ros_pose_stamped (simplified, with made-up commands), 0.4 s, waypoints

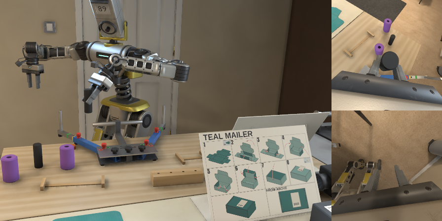R 341 -310 213, 0 0 -100, 25 -97 0, 43. L 473 272 266, 65 -17 -74, -26 -97 0, 32. Base. Camera 1465 1410 670, -77 -57 -28, -60 80 4
right_pose: {position: {x: 0.3408, y: -0.3096, z: 0.2129}, orientation: {x: 0.992, y: 0.128, z: -0.001, w: 0.001}}
right_gripper: {position: 0.0428}
left_pose: {position: {x: 0.4732, y: 0.2720, z: 0.2664}, orientation: {x: 0.925, y: -0.122, z: 0.356, w: 0.046}}
left_gripper: {position: 0.0316}
base: {forward: 0.0000, left: 0.0000, turn_left: 0.000}

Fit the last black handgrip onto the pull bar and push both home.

right_pose: {position: {x: 0.3415, y: -0.3084, z: 0.2129}, orientation: {x: 0.992, y: 0.128, z: -0.001, w: 0.001}}
left_pose: {position: {x: 0.4736, y: 0.2731, z: 0.2663}, orientation: {x: 0.925, y: -0.122, z: 0.356, w: 0.046}}
left_gripper: {position: 0.0291}
base: {forward: 0.0000, left: 0.0000, turn_left: 0.172}
